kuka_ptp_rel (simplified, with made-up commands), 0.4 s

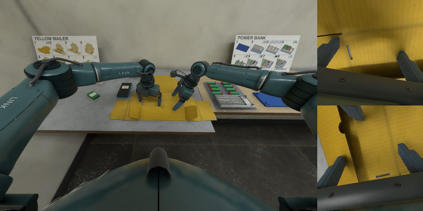R joints 87 35 -95 85 103 -63 -41, 528 -86 42, 5 41 -91, 100 -6 3, 100. L joints 91 13 -104 67 -84 77 -147, 547 52 15, 2 0 -100, -36 -93 0, 110. Torso joints 309. Base. Head 0 46. Camera 106 0 438, 70 0 -71, 0 -100 0

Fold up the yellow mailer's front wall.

R: PTP_REL {A1 0.00, A2 0.05, A3 0.01, A4 0.13, A5 -0.08, A6 0.02, A7 0.10}
R: GRIP(100.0)
L: PTP_REL {A1 0.03, A2 0.07, A3 -0.01, A4 0.17, A5 -0.04, A6 -0.03, A7 0.10}
L: GRIP(110.0)
